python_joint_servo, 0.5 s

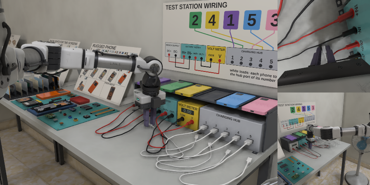R joints -34 87 98 80 -85 -82 -109, 837 -45 16, 4 6 -100, 88 -47 0, 18. Torso joints 638. Camera -11 -479 407, 84 47 -27, 49 -87 -1
arm.servo_j([-0.596, 1.520, 1.719, 1.393, -1.478, -1.435, -1.900])
arm.gripper.move(0.018)
torso.move(0.638)

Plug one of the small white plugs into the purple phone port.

arm.gripper.move(0.000)
